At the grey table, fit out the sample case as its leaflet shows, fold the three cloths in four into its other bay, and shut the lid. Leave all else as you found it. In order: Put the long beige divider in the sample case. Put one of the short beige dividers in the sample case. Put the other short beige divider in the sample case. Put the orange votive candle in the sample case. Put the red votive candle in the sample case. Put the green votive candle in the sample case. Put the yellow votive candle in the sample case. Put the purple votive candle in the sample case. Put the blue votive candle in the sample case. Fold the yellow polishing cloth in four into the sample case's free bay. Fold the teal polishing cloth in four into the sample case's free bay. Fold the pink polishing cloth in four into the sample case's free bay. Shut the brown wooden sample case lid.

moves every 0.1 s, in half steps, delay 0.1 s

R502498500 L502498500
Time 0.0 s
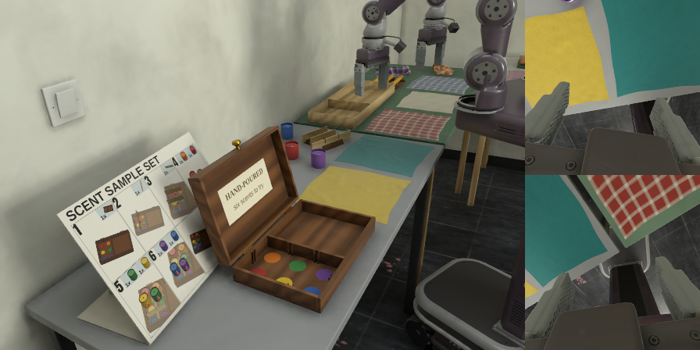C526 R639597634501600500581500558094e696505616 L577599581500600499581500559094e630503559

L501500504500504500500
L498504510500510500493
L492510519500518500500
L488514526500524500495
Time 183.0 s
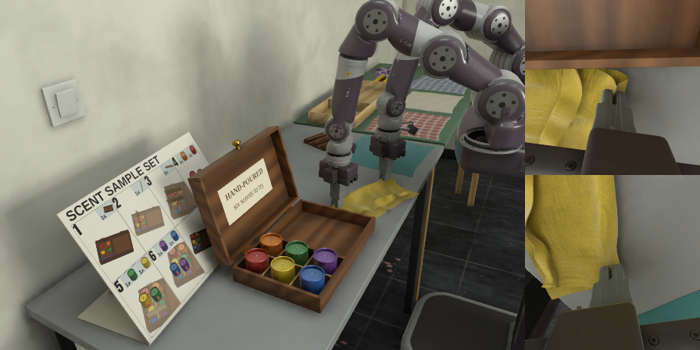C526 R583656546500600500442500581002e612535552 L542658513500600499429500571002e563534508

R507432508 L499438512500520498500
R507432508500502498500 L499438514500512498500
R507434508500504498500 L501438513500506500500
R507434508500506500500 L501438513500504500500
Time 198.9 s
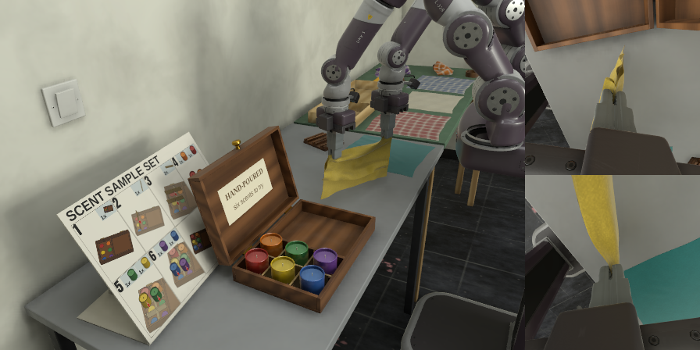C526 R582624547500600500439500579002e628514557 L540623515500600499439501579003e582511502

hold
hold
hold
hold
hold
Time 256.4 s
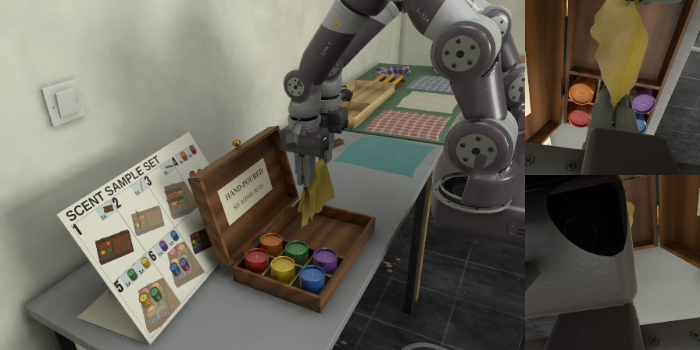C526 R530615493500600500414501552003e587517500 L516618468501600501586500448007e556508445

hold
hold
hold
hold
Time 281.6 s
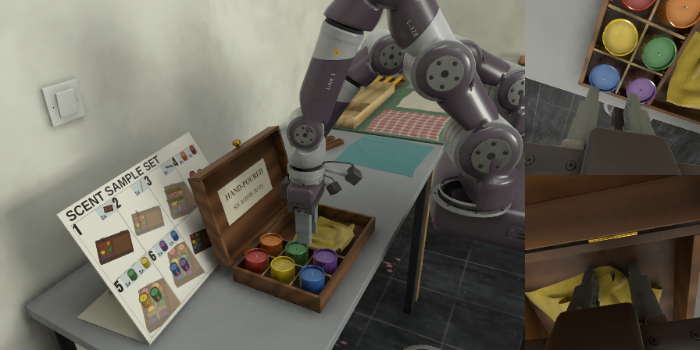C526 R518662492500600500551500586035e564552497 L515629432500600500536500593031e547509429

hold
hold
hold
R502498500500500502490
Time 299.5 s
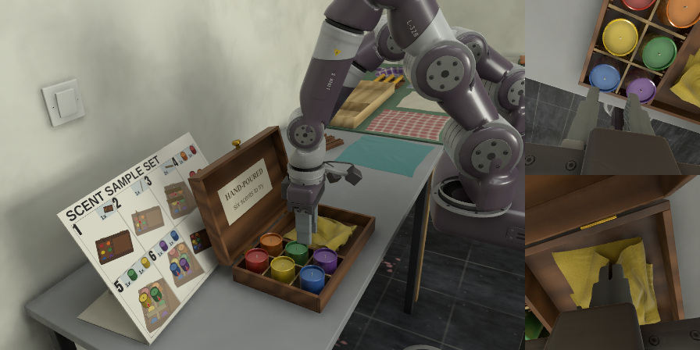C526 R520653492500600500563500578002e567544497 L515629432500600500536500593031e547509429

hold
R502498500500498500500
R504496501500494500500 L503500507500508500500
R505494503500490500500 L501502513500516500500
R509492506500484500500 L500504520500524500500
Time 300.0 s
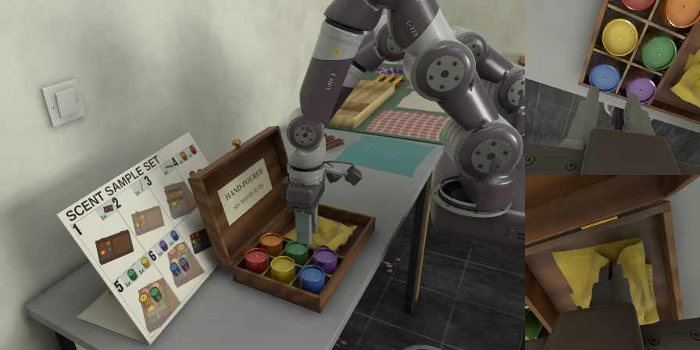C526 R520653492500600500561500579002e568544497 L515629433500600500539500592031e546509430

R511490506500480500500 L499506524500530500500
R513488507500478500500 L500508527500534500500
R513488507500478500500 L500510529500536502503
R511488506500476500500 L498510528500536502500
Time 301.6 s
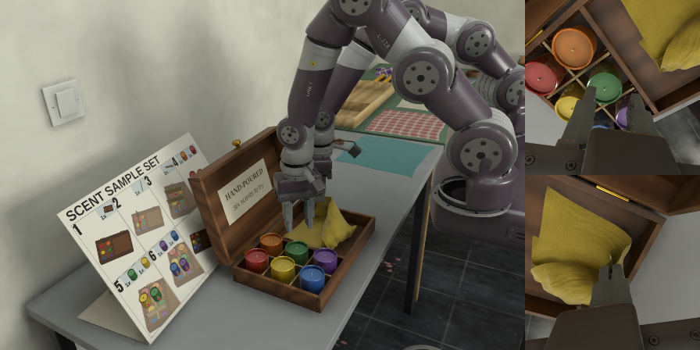C526 R528646498500600500495500600002e573534500 L511638456500600500598500518037e540517445

R519496506500464500500 L501514535500536500500
R519496508500464500500 L501514535502536502500
R519498508500464500500 L501514535502536502500
R519496506500464500500 L501514535500536500500
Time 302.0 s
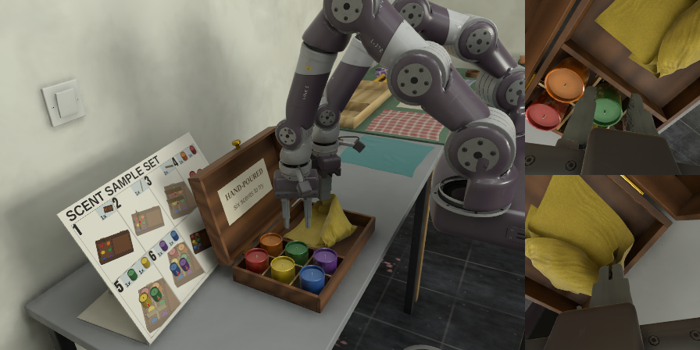C526 R532645499500600499466501594002e575532502 L511642464500600500599500488037e538522451

R519496506502464500500 L501514535500534500500
R517496506502466500500 L501512535500532500500
R518498504500468498500 L501510531500532500500
R516498503500474498500 L500510527502528500500
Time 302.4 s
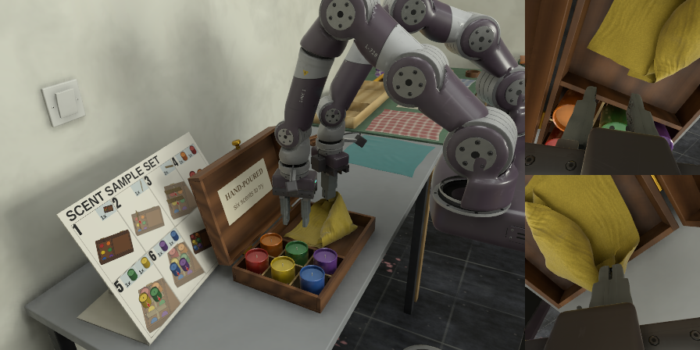C526 R535645500500600500443500582002e576530502 L510645471500600499593499464037e537525456

R511498504500478500500 L501508523502522500500
R509498504500482500500 L502506517500516500500
R508498502500488500500 L502502511500512502500
R506498501500494500500 L501500506
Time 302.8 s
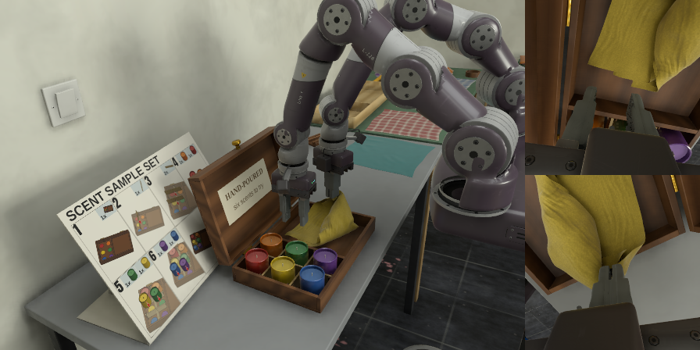C526 R537645501501600500431501573002e577530502 L510647475501600500587499450037e537527459

hold
hold
hold
L504512511500506500500
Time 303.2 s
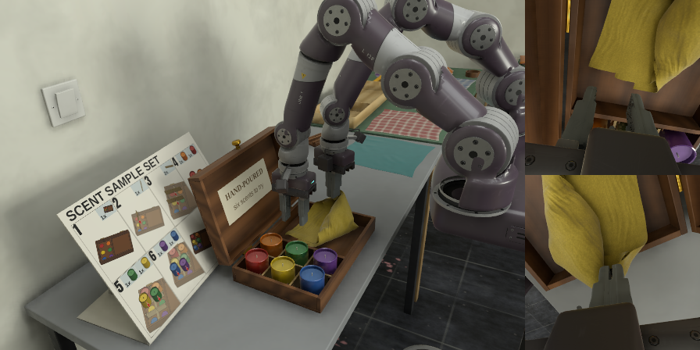C526 R538645501501600500430501572002e577530502 L510647476500600500586500449037e537527459

L507524526500512500497
L507536534500516500500
R502498500 L505544536500516500500
L505546524502510500500
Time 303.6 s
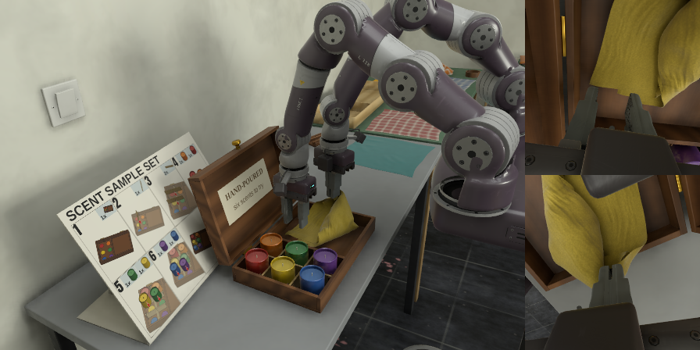C526 R537645501500600500430501572002e577530502 L511655482500600499580499440034e535534465

L504542511502506500500
L503532503
L502520500
L502510498
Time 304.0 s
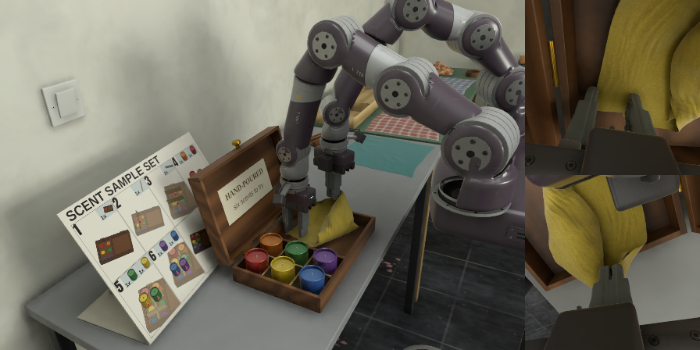C526 R537645501501600500430501572002e577529502 L511662483500600500579500438034e533540468

hold
hold
hold
L502502500500500500490
L502502500500500500490
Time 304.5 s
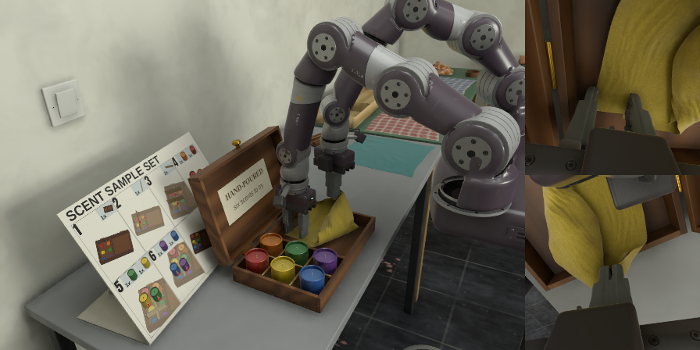C526 R538645501500600500430501572002e577530502 L511662483501600500579499438026e533540468

L500502500
L500502500502498502503
L500502500502498502494
L502502498500500500490
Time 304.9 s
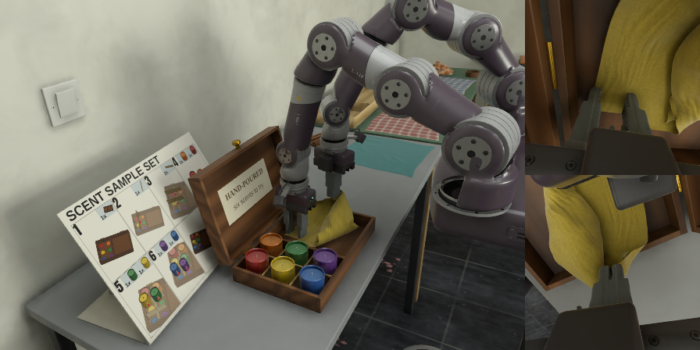C526 R538645501500600500430501572002e577530502 L511662483500600500579499439019e533540468

L500502500
hold
L500502500502500502500
L500502500502500502493
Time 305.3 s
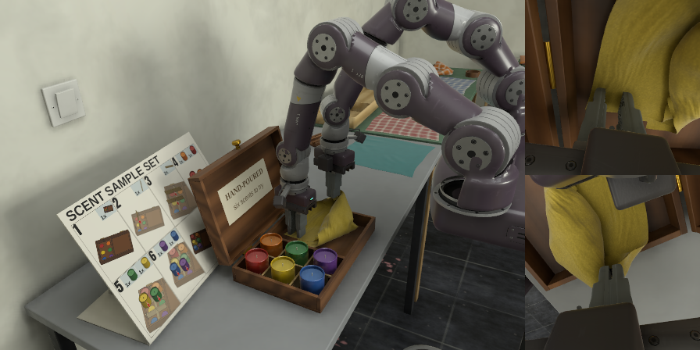C526 R538645501500600500430501572002e577530502 L511662483501600500579499438017e533540468

hold
L500502502500500500497
hold
L500502502502500502495
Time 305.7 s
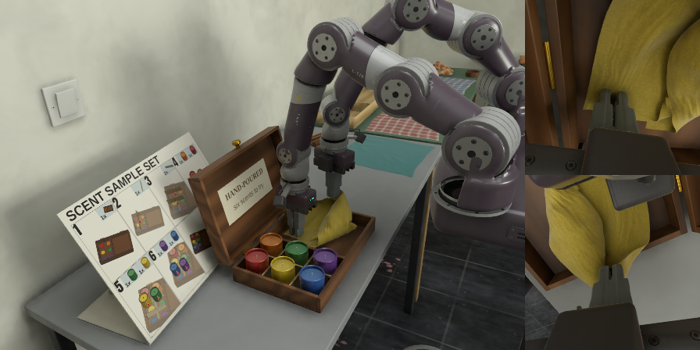C526 R538645501500600500430501572002e577530502 L511662483501600499579499438006e533540468

hold
L500502500
hold
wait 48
L502484498500498500509
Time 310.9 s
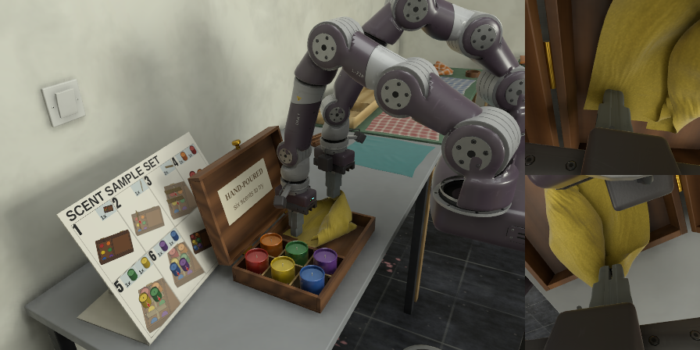C526 R538645501500600500430501572002e577530502 L511662483500600500579500438000e533540468

L505468497500496500514
L507466497500486500500
L507474497500474500504
L505484497500466500500
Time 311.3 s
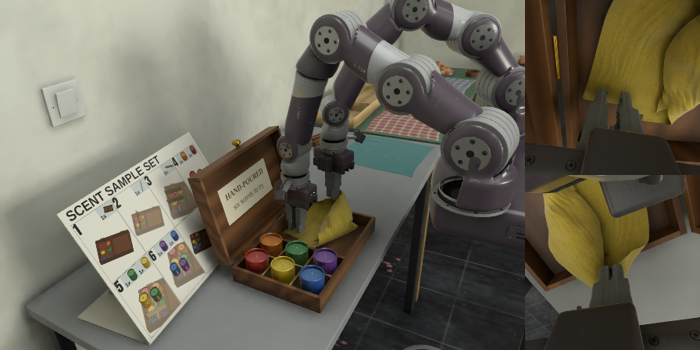C526 R537645501501600500430501572002e577530502 L512658483500600500582500442014e535536466

L502490498500464500504
L502492498500464500500
L502492498500464500505
L503492497500464500500
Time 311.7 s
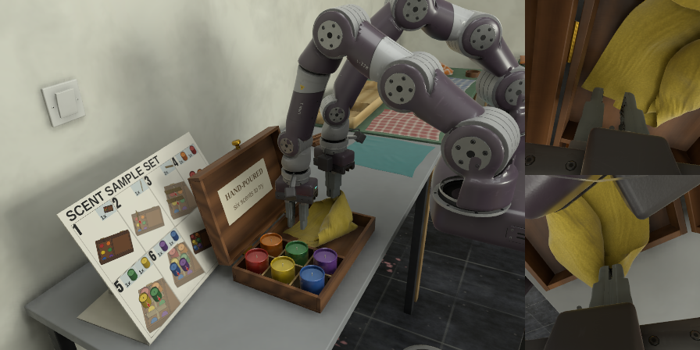C526 R537645501501600500430501572002e577529502 L512655483500600500595500468027e536534465

L503494497500466500504
L502494498500466500500
L502494498500464500504
L502492498500464500500
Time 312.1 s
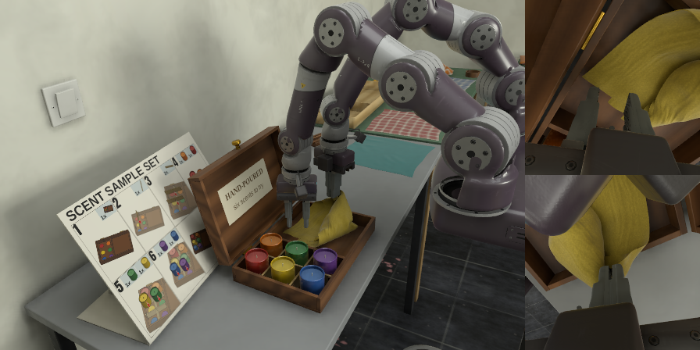C526 R537645501501600500430501572002e577529502 L512654482500600500599500489031e536533465

L502494498500464500500
L502496500500464500500
L502500502500464500500
L501502506500466500500
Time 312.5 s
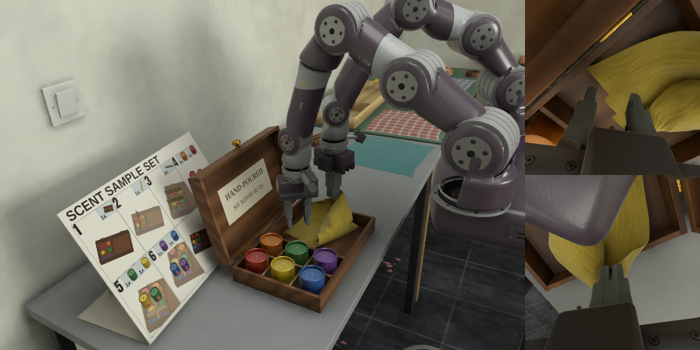C526 R537645501501600500430501572002e577529502 L512653482500600500598500520035e536532465

L501504506500466500500
L501504506500464500500
L501504506500464500500
L498504508500464500500
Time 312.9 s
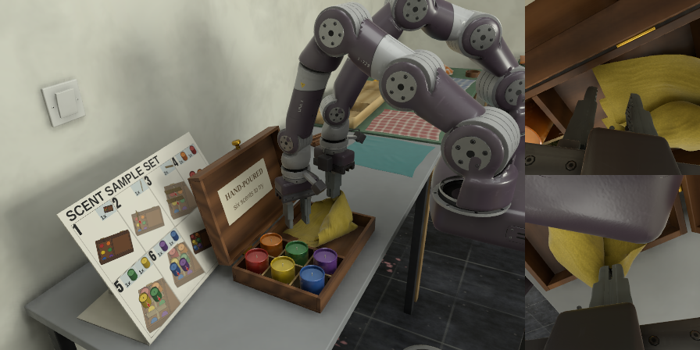C526 R537645501501600500430501572002e577529502 L512654483500600500590500544035e536534466

L498504508500466500500
L498504508502466500500
L501504506502464500500
L501504506500466500500
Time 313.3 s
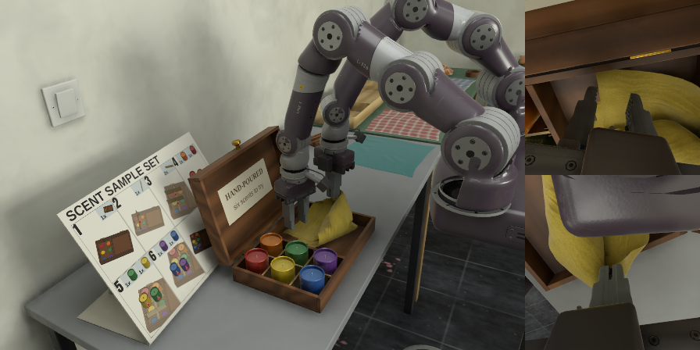C526 R537645501501600500430501572002e577529502 L511655485500600500578500563035e536535466

L499506506500470500500
L499516504500478500500
L502528502500486500500
L502528500
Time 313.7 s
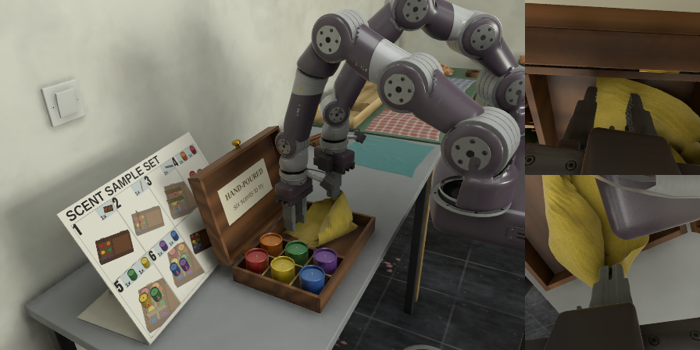C526 R537645501500600500430501572002e577529502 L511659486500600500561500579035e534538468

L502522500
hold
hold
L502502498
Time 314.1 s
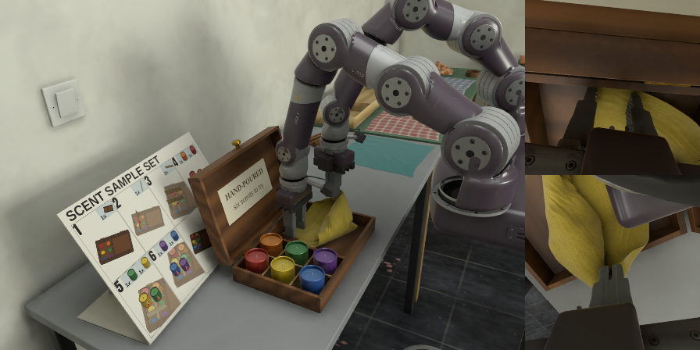C526 R538645501500600500430501572002e577529502 L511662486500600500560500580035e533541469

hold
L502502498500500500491
L502502498500500500490
L502502500500500500497
L504502501500500500504
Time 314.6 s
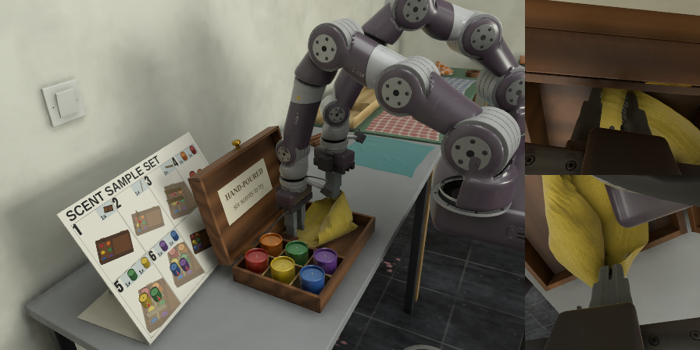C526 R537645501500600500430501572002e577530502 L511662486500600500560500580025e533541469

hold
hold
L502502498500500500490
L502502498500500500490
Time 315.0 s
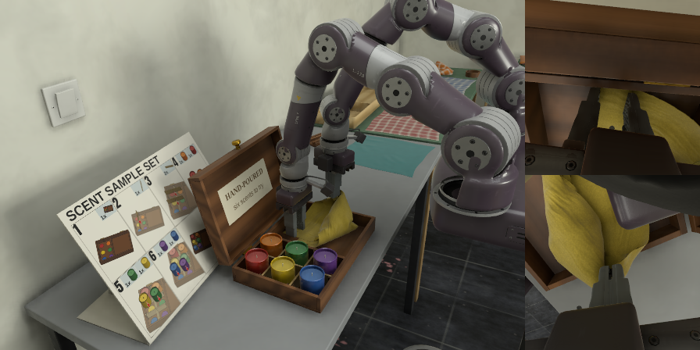C526 R537645501500600500430501572002e577530502 L511662486500600500560500580029e534541469

hold
hold
L502502498500500500493
hold
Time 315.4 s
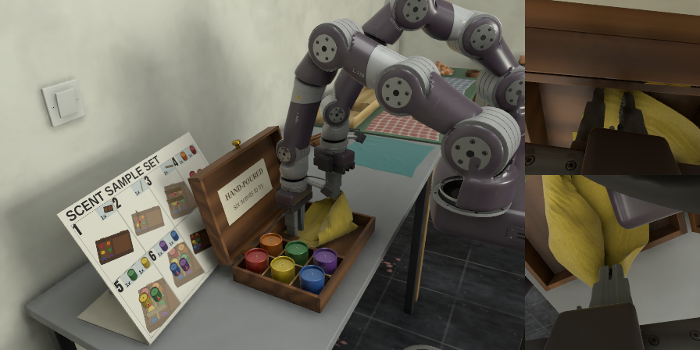C526 R537645501500600500430501572002e577530502 L511662486500600500560500580013e533541469

hold
L504502501500500500495
hold
hold
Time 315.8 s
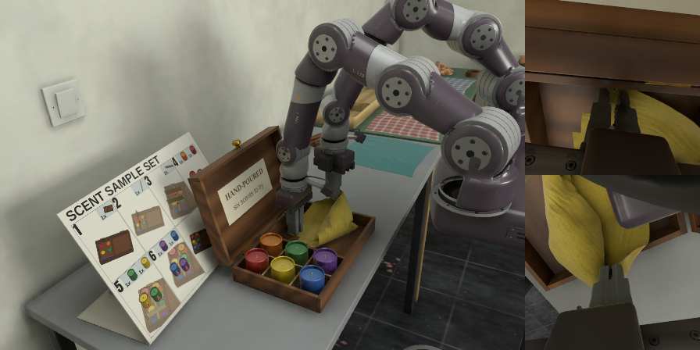C526 R537645501500600500430501572002e577530502 L511662486500600500560500580009e534541469

hold
L502502500500500500495
L502502500500500500495
hold
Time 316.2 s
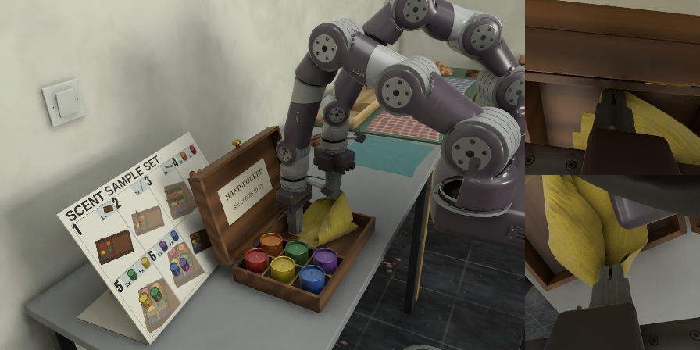C526 R538645501500600500430501572002e577530502 L511662486500600500559501580002e534541469

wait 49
R503494503 L507490497
R505490507 L509476496
R510482510 L514454493
R515476514 L519436490500502500500
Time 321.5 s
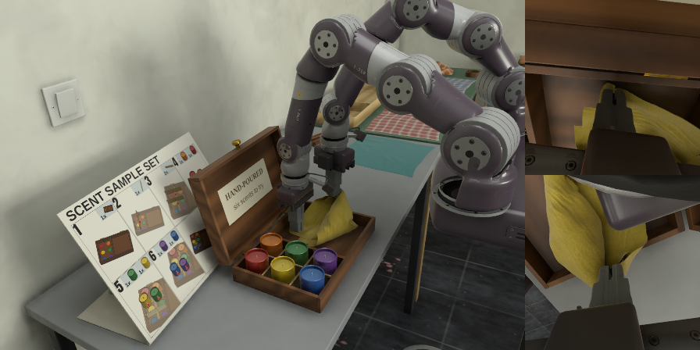C526 R538644502500600499430501572002e578529503 L511659485500600500560500580002e535539468

R523468517500502500500 L526428485500504500500
R527464518500504500500 L530428482500504498500
R529460518500506500500 L535428479500504498500
R531460517500506500500 L538430477500504500500
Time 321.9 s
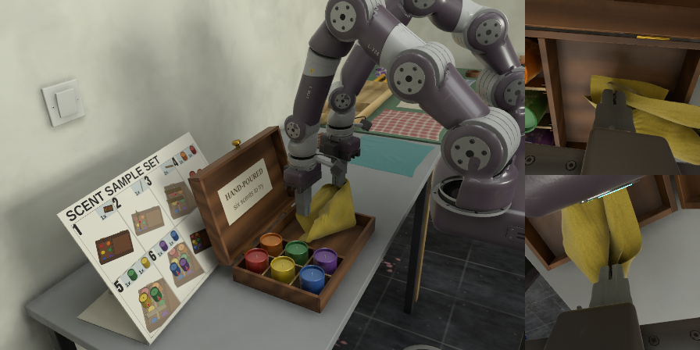C526 R543636506500600499432501574002e584522505 L518643482500600500562500579002e543523462

R533458517500506500500 L538430477500506500500
R533456515500506500500 L538430477498506500500
R532450513500508498500 L538430477498506498500
R533446509502506498500 L535428479498506498500
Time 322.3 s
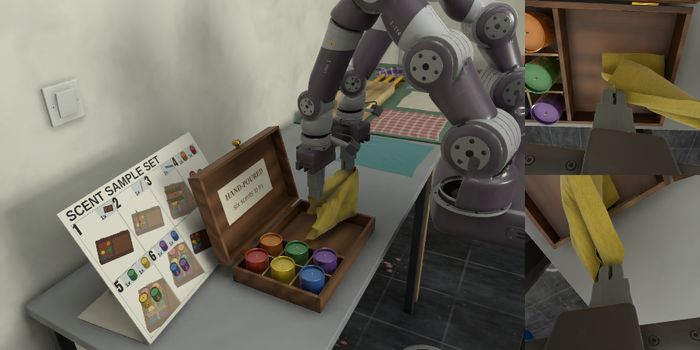C526 R548628509499600499436500576002e591516507 L524630478499600500564500576002e551514456

R532440505502506498500 L533428480500506500500
R535434501500506498500 L533426480500506500500
R535430499500506498500 L533426480498506500500
R533430497500506498500 L531426480498506500500
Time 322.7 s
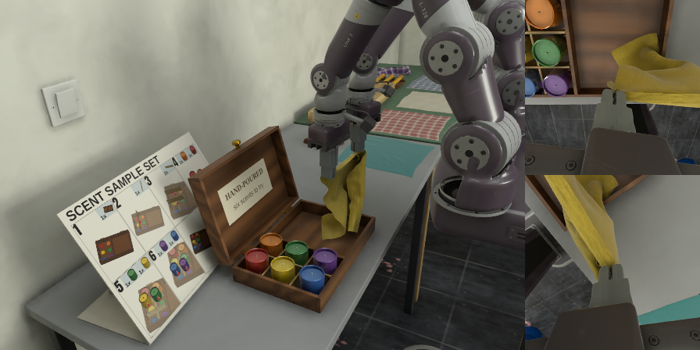C526 R555613510499600499440500580002e606506506 L532613474500600501568500573002e567503444

R533432497 L527428479498506500500
R533434499501504496500 L525430479
R531442500503504497500 L523438480498504500500
R526452502503504497500 L520450484496506499500
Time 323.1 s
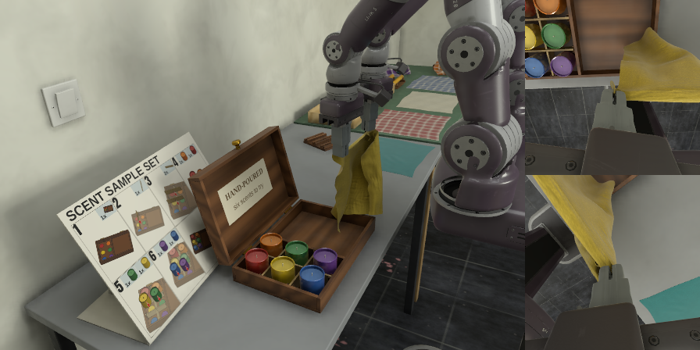C526 R561599508498600498443500582002e618501505 L537599471500600502570499571002e578498434

R522464503 L513462486
R517474506503502497500 L507472487
R513488507 L503484488
L498494491
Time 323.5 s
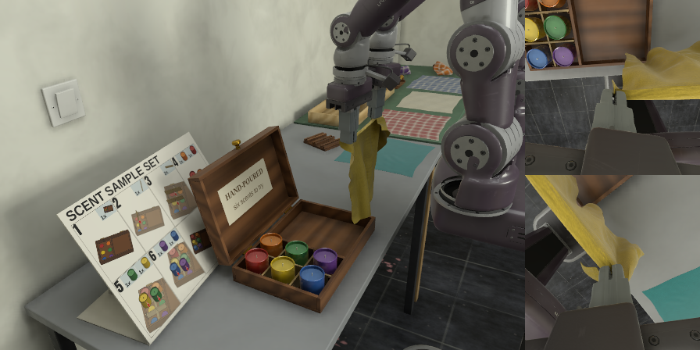C526 R563593508498600498444501583002e623500505 L540593470501600502571498570003e582497430

hold
hold
hold
hold
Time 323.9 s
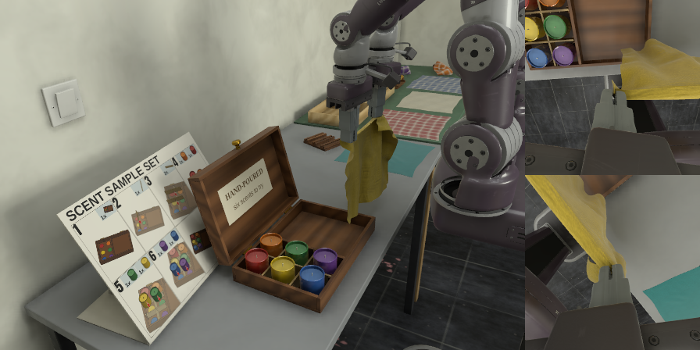C526 R563593508498600498444501583002e624500505 L540593470501600502572498570003e583497430

hold
hold
hold
hold
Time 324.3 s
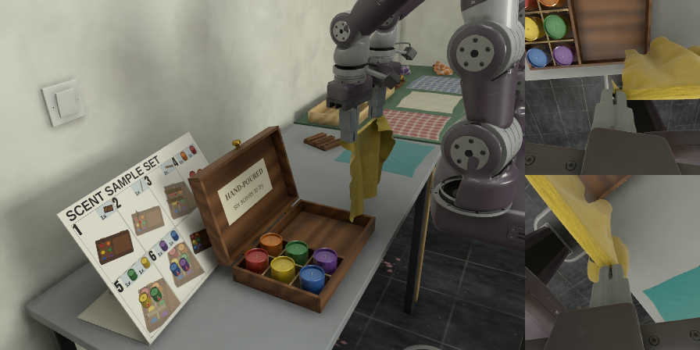C526 R563593508498600498444501583002e624500505 L540593470501600502572498570003e583497430

R507500508
hold
hold
hold
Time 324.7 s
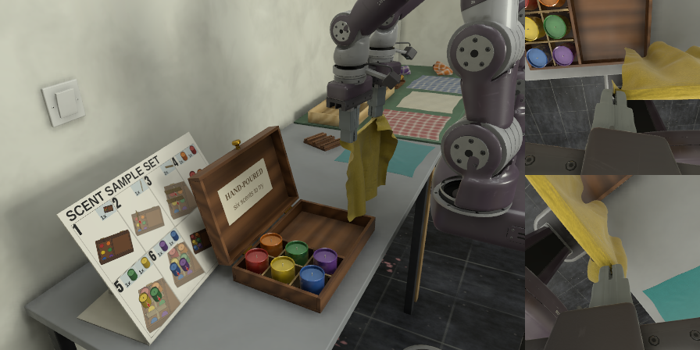C526 R563593508498600498444501583002e624500505 L540593470501600502572498570003e583497430

hold
hold
hold
hold
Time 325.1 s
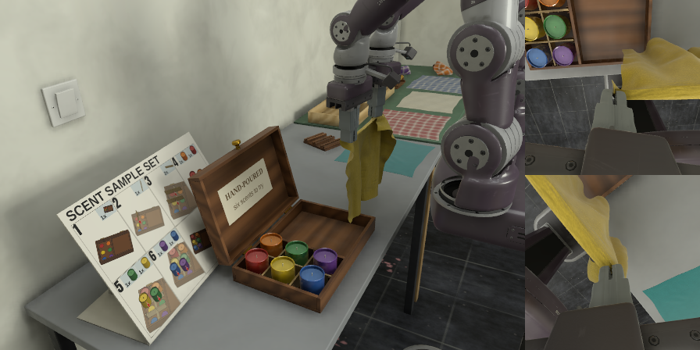C526 R563593508498600498444501583002e624500505 L540593470501600502572498570003e583497430

hold
hold
hold
hold
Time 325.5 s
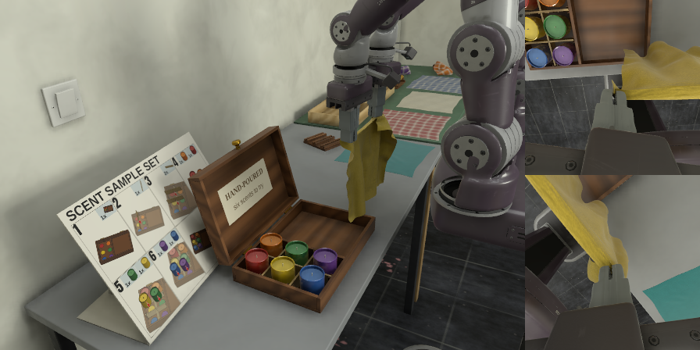C526 R563593508498600498444501583002e624500505 L540593470501600502572498570003e583497430

hold
hold
hold
hold
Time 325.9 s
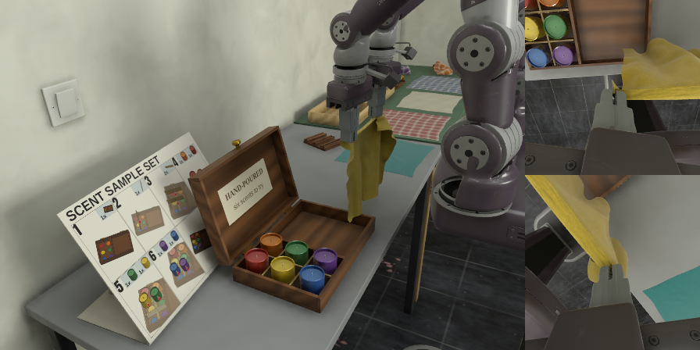C526 R563593508498600498444501583002e624500505 L540593470501600502572498570003e583497430

hold
hold
hold
hold
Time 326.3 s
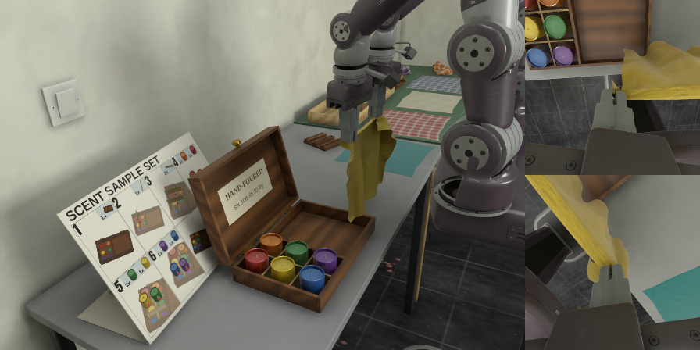C526 R563593508498600498444501583002e624500505 L540593470501600502572498570003e583497430

hold
hold
hold
hold
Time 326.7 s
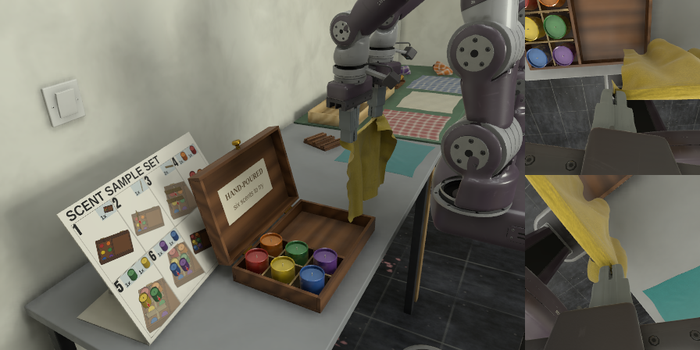C526 R563593508498600498444501583002e624500505 L540593470501600502572498570003e583497430

hold
hold
hold
hold
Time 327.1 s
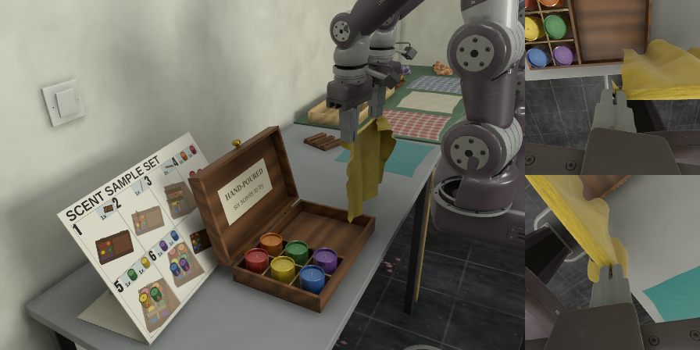C526 R563593508498600498444501583002e624500505 L540593470501600502572498570003e583497430

hold
hold
hold
hold
hold
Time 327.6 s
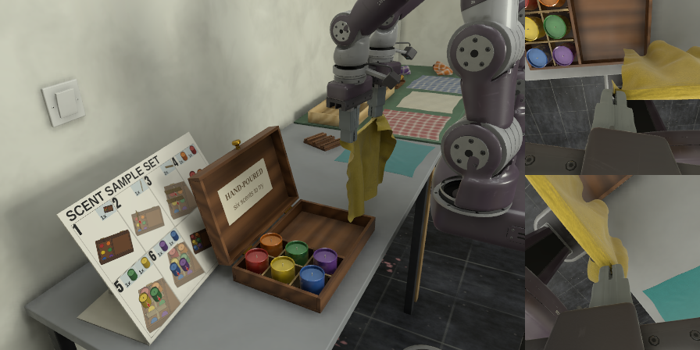C526 R563593508498600498444501583002e624500505 L540593470501600502572498570003e583497430

hold
hold
hold
hold
R519504498 L507500487
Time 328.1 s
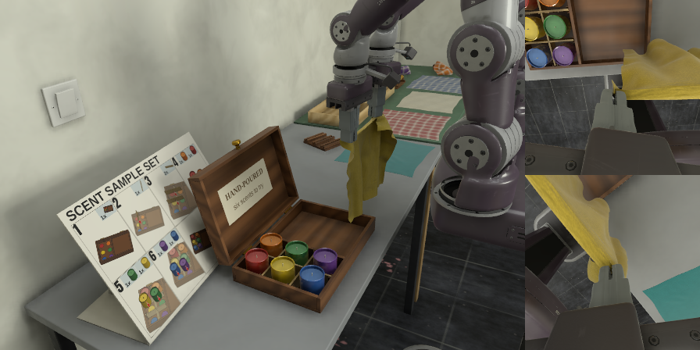C526 R563593508498600498444501583002e624500505 L540593470501600502572498570003e583497430

R531506488505504497500 L517502485496496501500
R541506482503506497500 L524502483498494502500
R543504481503504497500 L524502483497494503500
R536504483503504497500 L521502486
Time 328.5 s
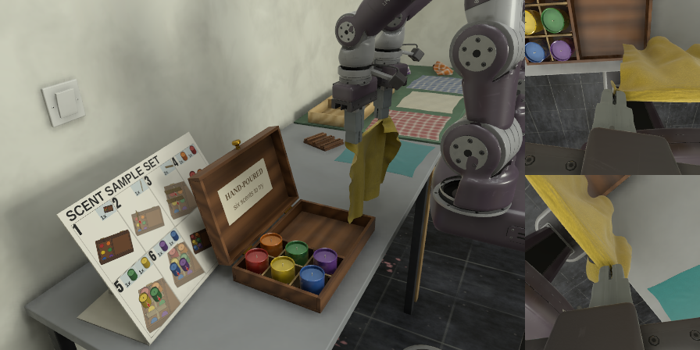C526 R567594505498600498446500584002e627499504 L543593468501600502570498571002e585497428

R527504487 L517502489496496501500
R517504496
R508502502
hold
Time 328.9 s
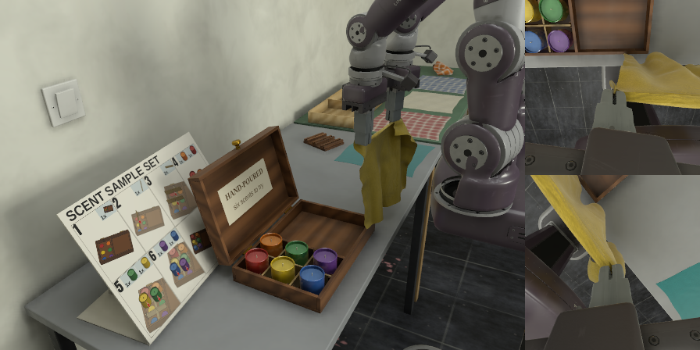C526 R573594502499600499448500585002e632499504 L547594467500600501568499573002e587497426

L499500496
hold
hold
hold
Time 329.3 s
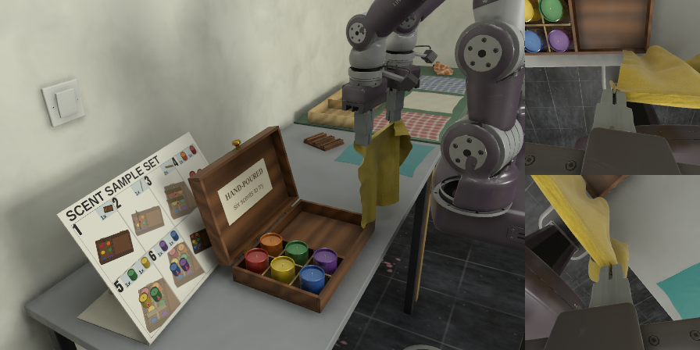C526 R573594502499600499448501585002e632499504 L547594467501600501568499573002e587497426

B500498500
B500489501
B500474501
B499459501
